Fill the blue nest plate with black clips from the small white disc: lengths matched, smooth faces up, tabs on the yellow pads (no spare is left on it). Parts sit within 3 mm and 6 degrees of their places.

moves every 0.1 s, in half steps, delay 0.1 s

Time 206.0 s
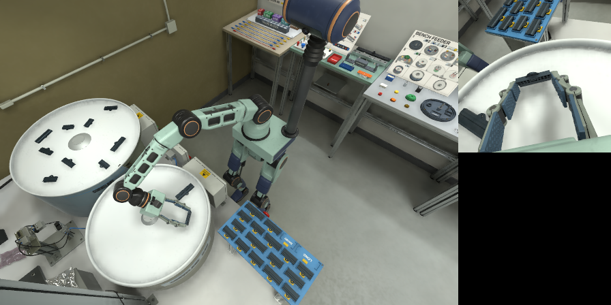C555 R442743337569571488483500401062e456661398

hold
hold
R498502500
R500506500
R500510500
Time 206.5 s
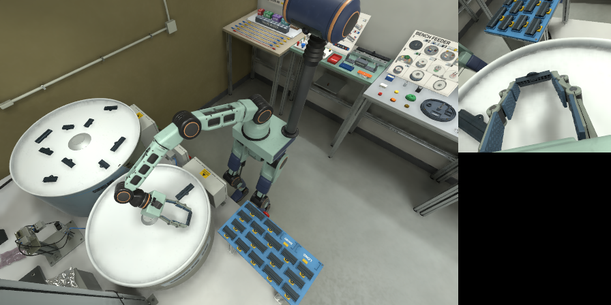C555 R443744337570571488483500401062e456661398

R500510500
R500510500
R500512500
R500512500
R500500500
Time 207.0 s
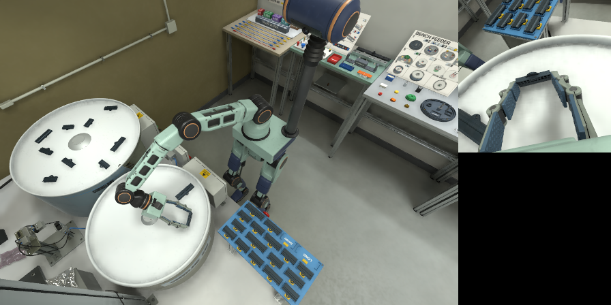C555 R443746337570570488483500401062e455663398

hold
hold
hold
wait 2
R500500500500500500517
hold
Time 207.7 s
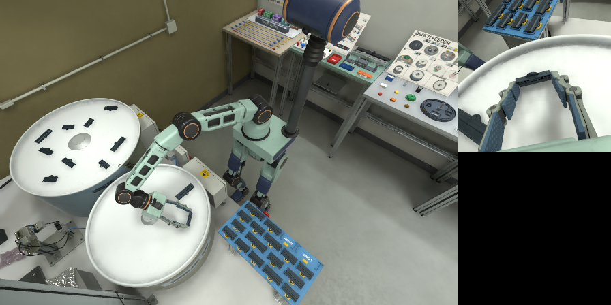C555 R443746337570571488483500401062e455663398

hold
hold
hold
hold
R500500500500500504500
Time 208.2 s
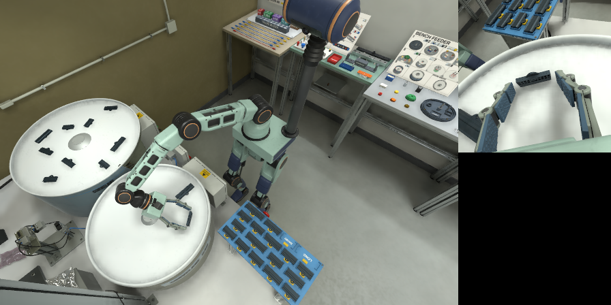C555 R443746337570571488483500401079e455663398

R502498500502500510500
R504494498502500518500
R506492498505500528500
R508490500507498536500
R510490500507498546500
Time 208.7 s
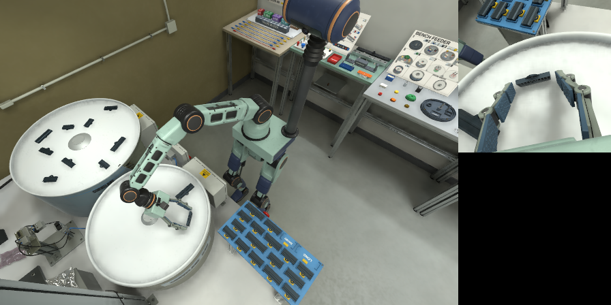C555 R444745337557581490483500401079e460652398

R512490498509500552500
R514490498509500554500
R512492498509498552500
R512494500509498554500
R512494498509500554500
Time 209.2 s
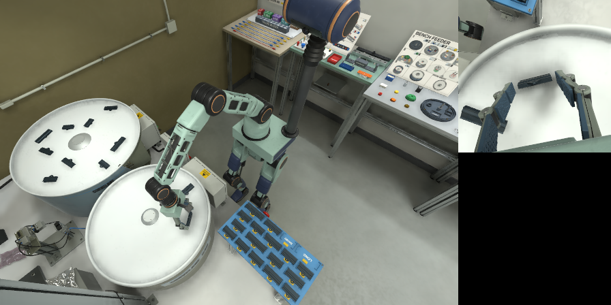C555 R447743336514599498483500401079e481627396

R514496498509500554500
R514500498509500552500
R514502498509500552500
R512502498511500554500
R512504498511500554500e627526439
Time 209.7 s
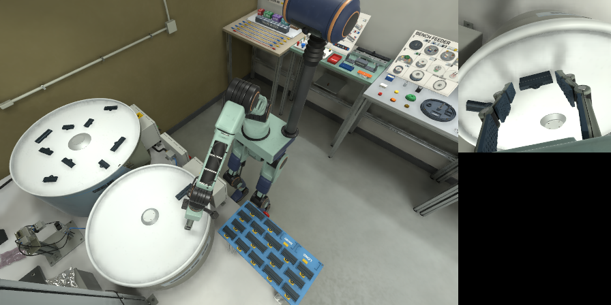C555 R451743336461592507483500401079e514619385

R510504496509500550500
R508504498507500542500
R506504500507500534500
R504502500505500524500
R502502498502500516500
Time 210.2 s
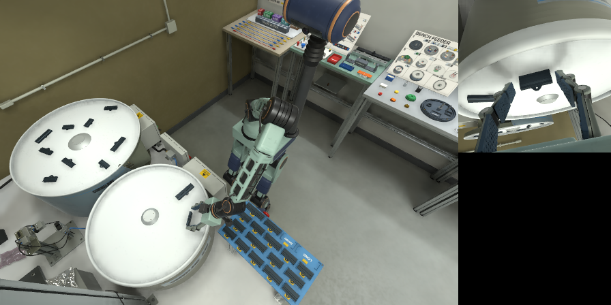C555 R453744335433574511483500401079e536627375

hold
hold
hold
hold
R500504500
R500510500
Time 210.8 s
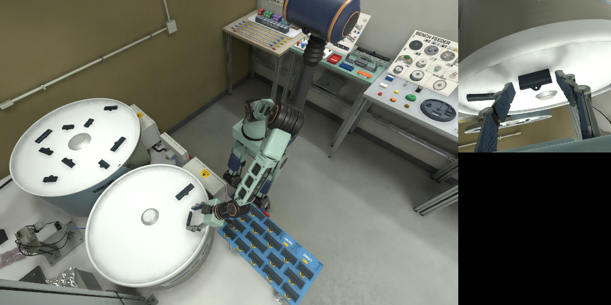C555 R453744335430570512483500401079e541630373

R500510500
R500508500
R498506500
hold
R500502500
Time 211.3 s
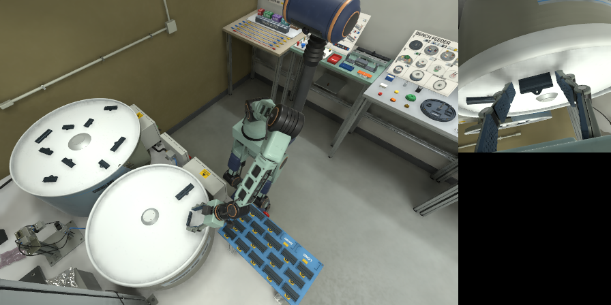C555 R453746335430570512483500401079e541632372

hold
hold
R500500500500500500479
hold
hold
hold
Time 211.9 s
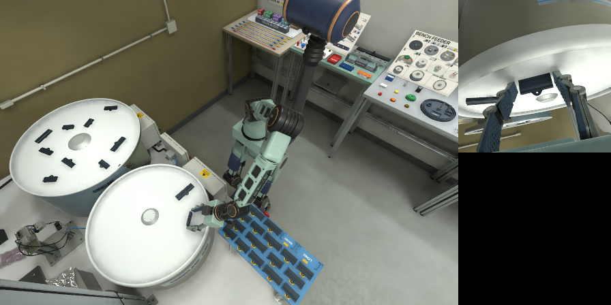C555 R453746335430570512483500401065e541632371

hold
hold
R500494500500500500494
R500486500
R502474500
R506464500498498498500
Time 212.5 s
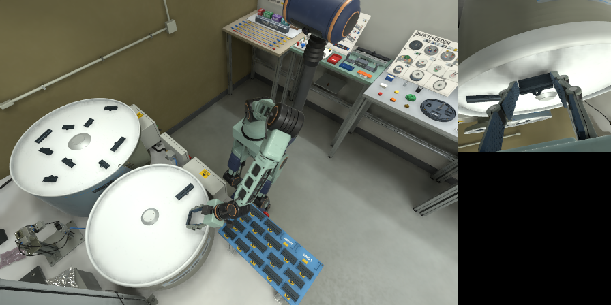C555 R453744335430570512483500401062e541631372

R524462493498492490500
R552470487497486478500
R576480480499482466500
R591486474499476458500
R601490473501474454500
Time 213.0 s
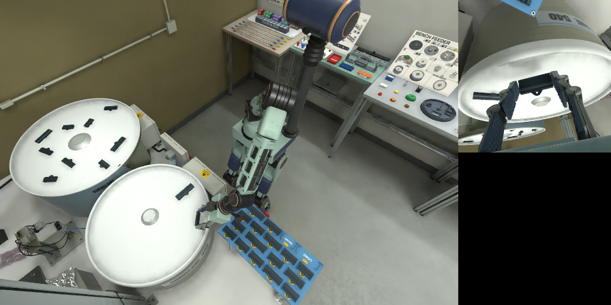C555 R469736331447585501498500400062e533616387

R603496473503472452500
R603500471505472452500
R603502471507472452500
R605502471509472452500
R605506473511472452500e458518483
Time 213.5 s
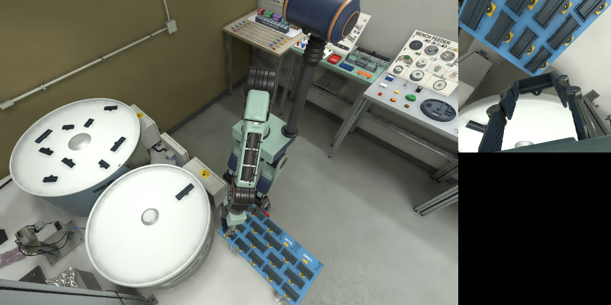C555 R494735324483598497521501402062e522611393

R607508473513472452500e461530467
R605510473515472454500
R605512473519472456500
R605514475521472455500
R605516475523474457500
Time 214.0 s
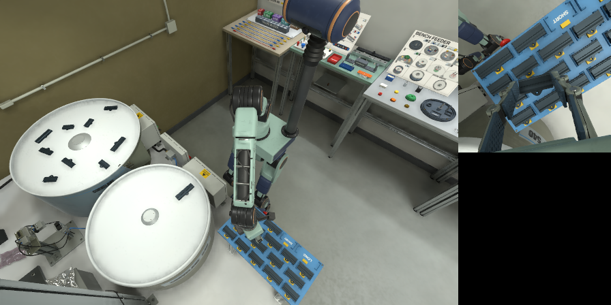C555 R522737317523597512546500411062e512620384

R605516475525474459500
R597520478525474463500
R586522480523478467500
R570522484519482474500
R556522487515486480500
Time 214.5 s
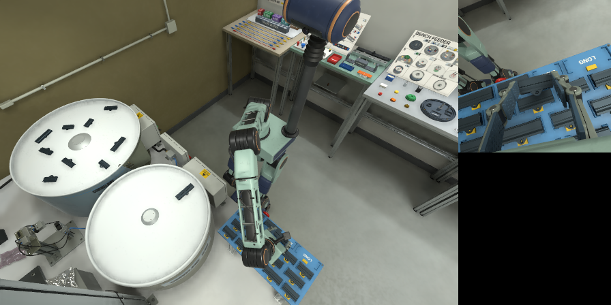C555 R549742311547577542567500426062e511653361

R540520491512490488500
R524520497508494492500
R510516500
hold
hold
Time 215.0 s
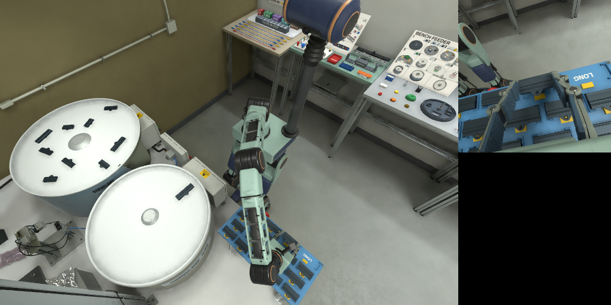C555 R555746310550571550571499429062e514665356

hold
R502510500
R504518500
R504520502500500498500
R502516502
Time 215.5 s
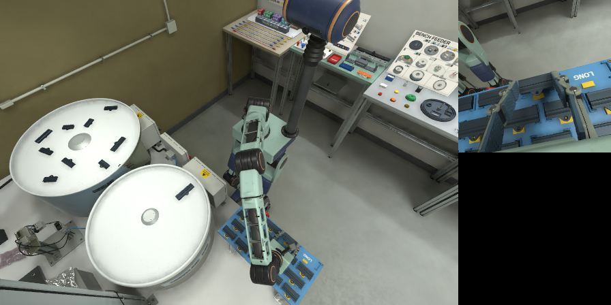C555 R556749310550571549571499429062e514666356

R500512500
R500508498
hold
hold
R500502500500500500515
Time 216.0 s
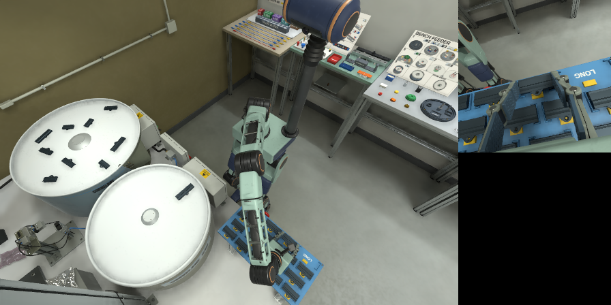C555 R556751310551571549571498429062e514668356

R500502500500500500504
R500500500
R500488500
R500478502
R494470504498504502500
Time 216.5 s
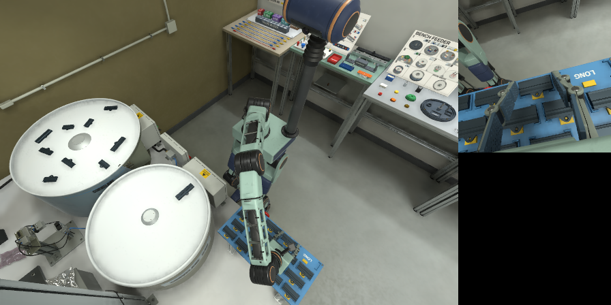C555 R556749310551571549571498429066e514666356

R482466508498508504500
R455468521496516506500e467420537
R429474536492526510500e451394557
R403476548488538514500e442378579
R389478557488544518500
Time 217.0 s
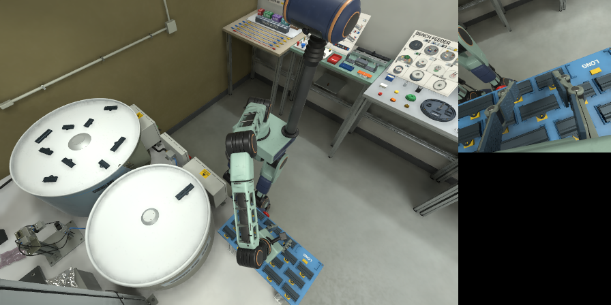C555 R544742315553576537559499419066e507649364

R383482559490544520500
R385486559493544522500
R385488559495544522500
R385488559497544522500
R383490559499544524500e510446568
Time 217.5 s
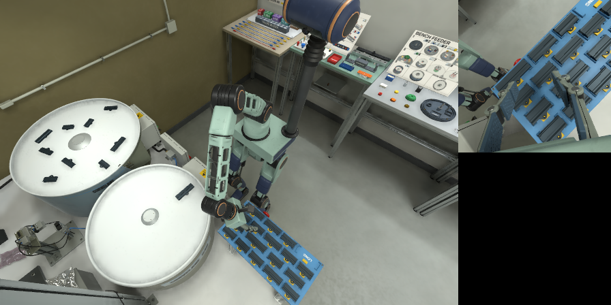C555 R513738331547588508519498402066e497622389

R383492559501544524500e515454558
R385492559503544524500
R385494559505544524500
R383496559507544522500
R383496559509544522500
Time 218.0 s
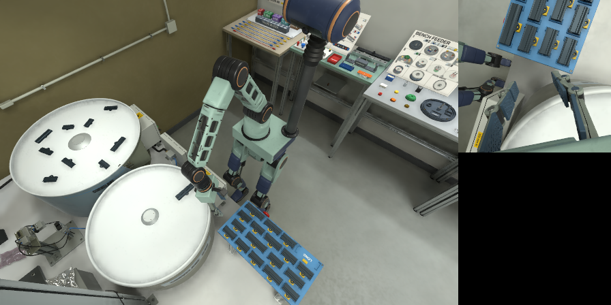C555 R481736348527596493477499403066e500610405

R383498559511544522500
R385498559513544522500
R395502553512540520500
R411506544512532516500
R431508536510526512500
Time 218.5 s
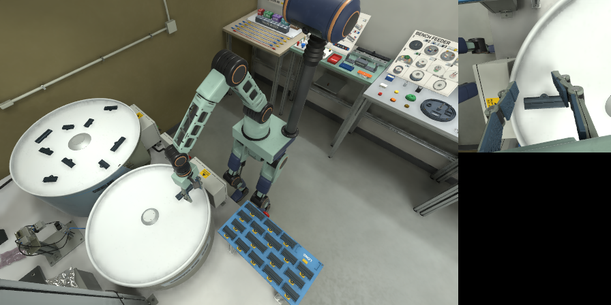C555 R451736363507600495441500419066e499609410

R447508527508520510500
R464510519506514508500e498510484
R480512508504508504500e500508484
R492508502
hold
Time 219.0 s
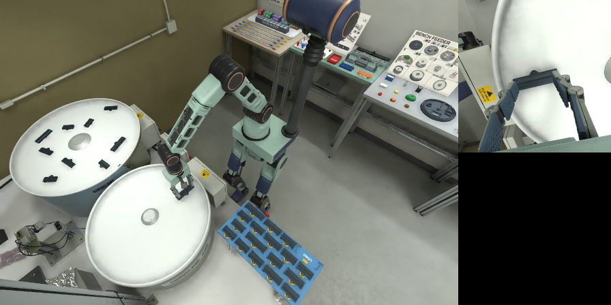C555 R441738369501600500430501429066e496611406

R500500500500500502500
hold
hold
R498508502500500500540
R496514504500500500540
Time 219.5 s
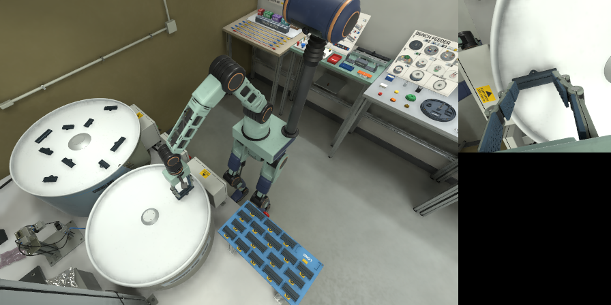C555 R440738369500600500430500429066e496611406

R496518504500500500540
R498520504498500500536
R498520504
R496520504
R498520502
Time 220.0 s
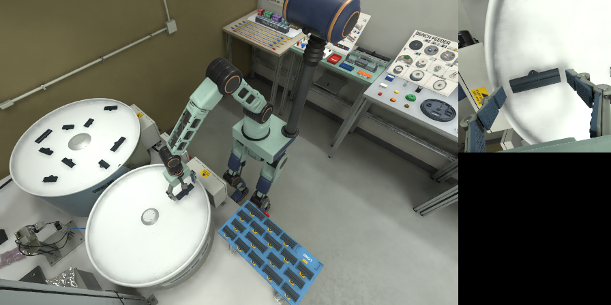C555 R440744370500600500430500429112e494613405

R500518500
R500516500
R500512500
R500508500
R500506500
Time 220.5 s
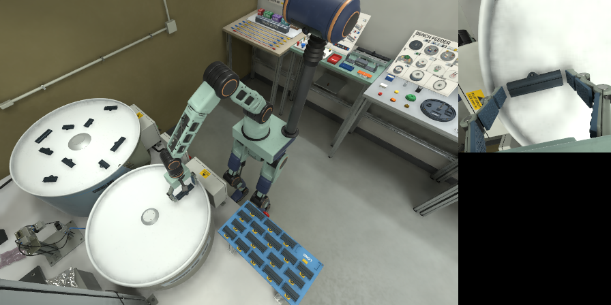C555 R439748370500600500430500429112e492615403

hold
hold
hold
R500500500500500500483
hold
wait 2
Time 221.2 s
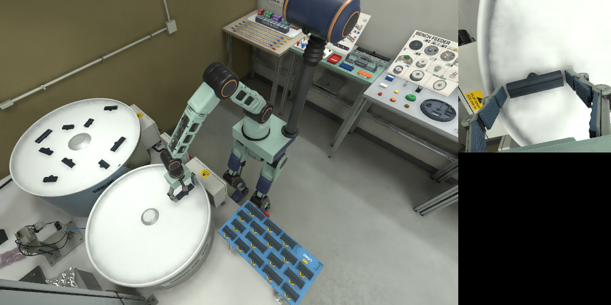C555 R439748370500600500430500429106e491615403

hold
hold
R500494500500500500494
R500484500
R504474498
R510464496500502500500
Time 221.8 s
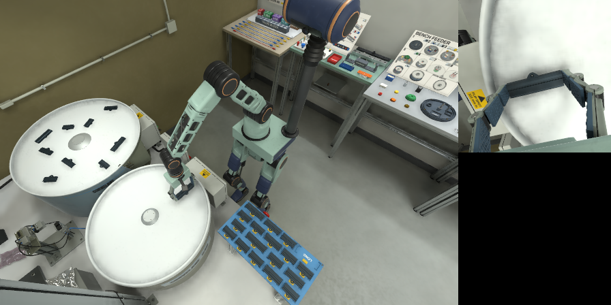C555 R439746370500600500430499429100e492615404

R528464485502510500500
R553470471502518500500
R579478456502526500500
R599484444500534500500
R610488437500536498500
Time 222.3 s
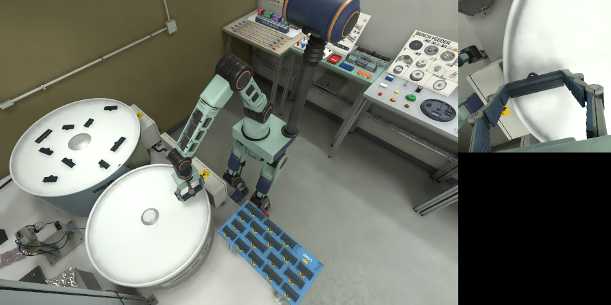C555 R453738363499600500419500441100e502610405

R613492439500536498500
R612496437500538498500e560496481
R612498437500538500500
R612500437500538500500
R611502439500538498500
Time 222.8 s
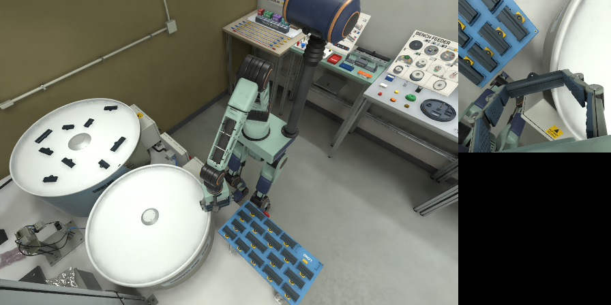C555 R487737344499600501403499477100e521608399

R611504439500538498500
R612504435500538498500
R612504437498536500500
R611506439498536500500
R612508437498538498500
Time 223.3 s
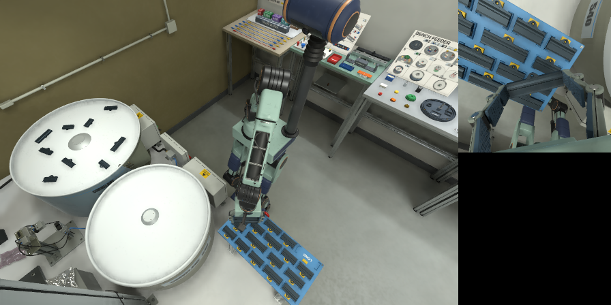C555 R515738328500600501400500508100e532611393

R612510437500538498500e561532466
R612510437500538498500
R610512437498538500500
R612514435498538498500
R610516437498536498500
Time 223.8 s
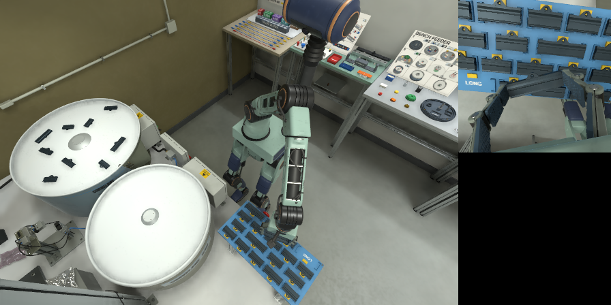C555 R545740311500600501410500543100e548620384

R605516441498534498500
R591518450498530500500
R573518458498526500500
R557518467498520498500
R539518477498512498500
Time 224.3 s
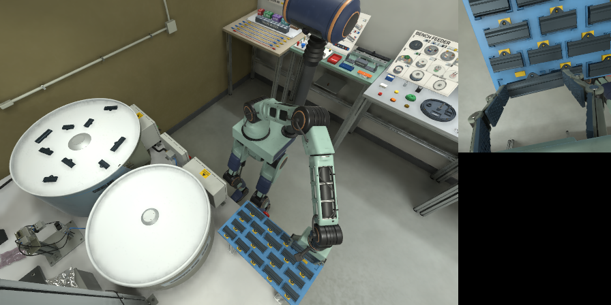C555 R570745297500600501425500567100e562635376

R524516487498508498500
R512512494
hold
R500502498500500500500
hold
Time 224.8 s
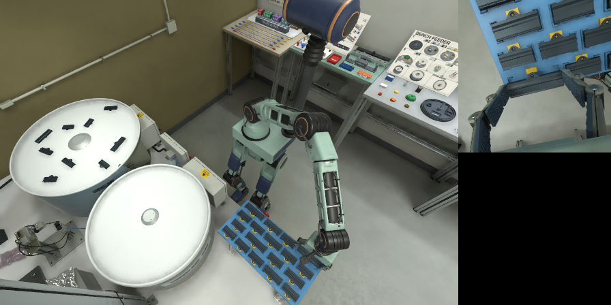C555 R575748295501600500429501570100e564640373

hold
R500508500
R502518500500500502500
R502522500
R500518500500498502500
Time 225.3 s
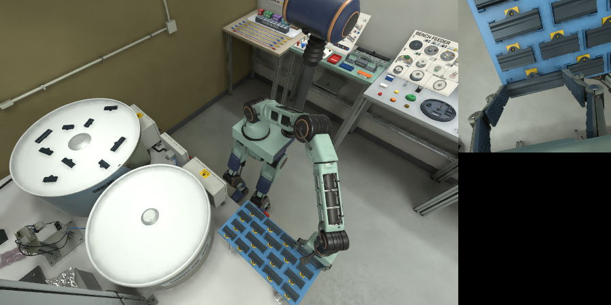C555 R575751294501600500429500570100e565641372

R500514500
R500510500
hold
hold
R500502500500500500514
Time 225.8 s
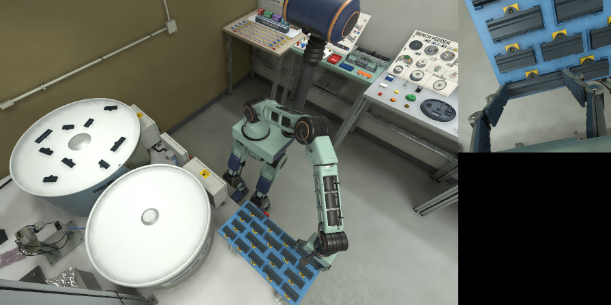C555 R575753294500600500428500570100e565643372

R500502500500500500503
R500500500
R500490500e508500504
R500478500e506494506
R502464500
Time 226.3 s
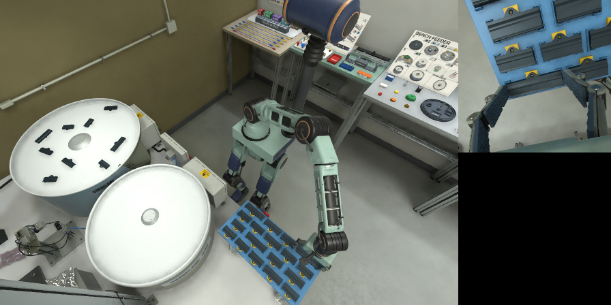C555 R575752295500600500428500570103e566643372

R498452500500502500500
R494434502500508500500
R488416504500516500500
R476398511502532500500
R464392517502546500500
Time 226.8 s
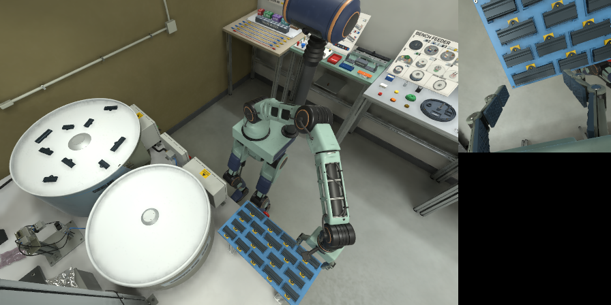C555 R572732296500600500438500579103e564633378

R460396519500552500500
R460412519500552502500
R464432517502548502500
R468446513502542500500
R476462511502532500500
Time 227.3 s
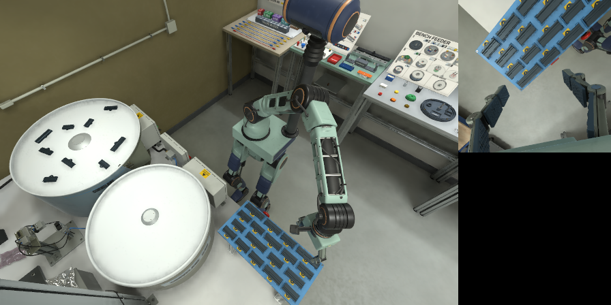C555 R563711300500600500476500597103e560623386

R482474508500522500500
R492488504500512500500
R498496500
hold
hold
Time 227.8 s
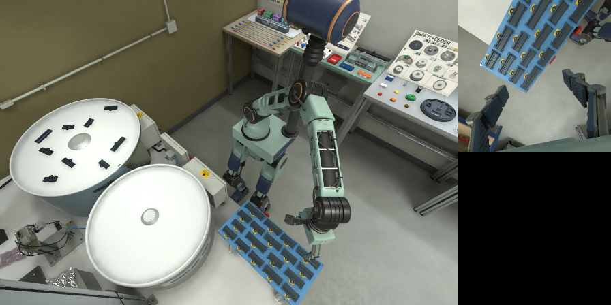C555 R560706301501600500491500600103e559620388

hold
hold
hold
hold
hold
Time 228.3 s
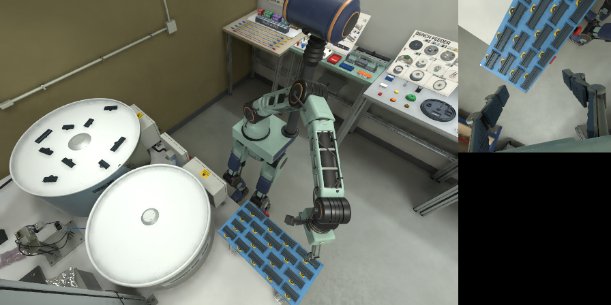C555 R560706301501600500491500600103e559621388

hold
hold
hold
hold
hold
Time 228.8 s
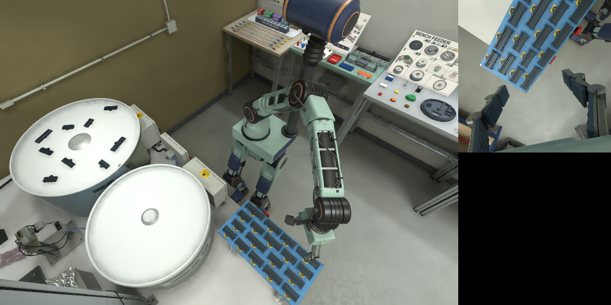C555 R560706301501600500491500600103e559621388

done
